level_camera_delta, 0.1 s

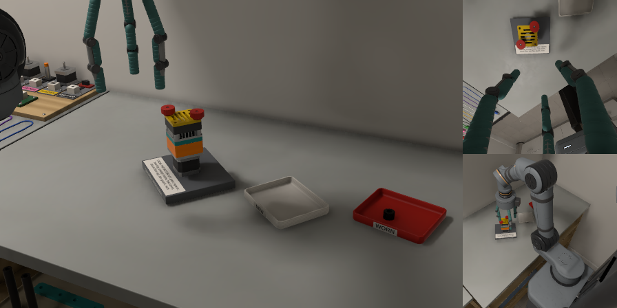R -168 314 887, 0 100 -1, 90 0 -44, 90. Base. Camera 535, -1 46 89, 100 3 0

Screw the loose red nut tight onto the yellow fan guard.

done
